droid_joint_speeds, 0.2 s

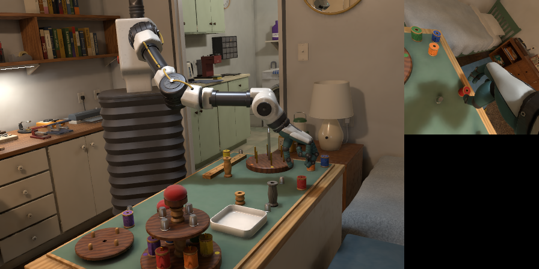R joints 16 51 62 58 -51 -14, 463 -614 92, 0 0 -100, 99 -17 0, 38, tips 15 20 124, 24 73 126, 6 74 125, -10 40 66, -21 39 59. Torso joints 446. Base. Camera 17 -1673 479, 13 96 -24, 99 -15 -7

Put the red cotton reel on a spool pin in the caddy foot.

[0.21, -0.08, -0.31, -0.09, 0.04, -0.06, 0.61, 0.000, 0.005, 0.003, 0.000, 0.000, 0.000, 0.000, 0.000, 0.000, 0.000, 0.000, 0.000, 0.000, 0.000, 0.000, 0.000, 0.000, 0.000, 0.00]
